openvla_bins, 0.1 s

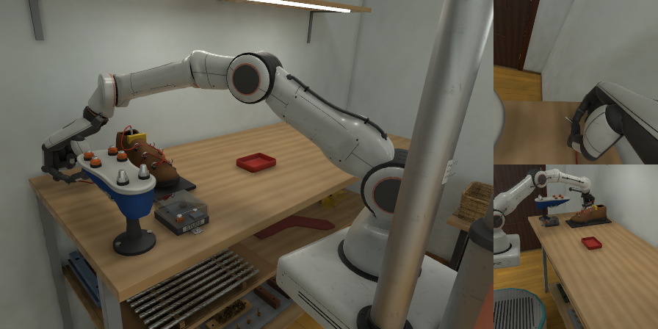R -497 49 950, -5 92 38, -99 -1 -12, 0, tips 24 55 155, 27 75 156, 9 62 97, -14 58 87, -30 57 78. Base. Camera 445, 4 -93 -37

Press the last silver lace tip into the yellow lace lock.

128 128 128 128 128 128 0 128 128 128 128 128 128 128 128 128 128 128 128 128 128 128 128 128 128
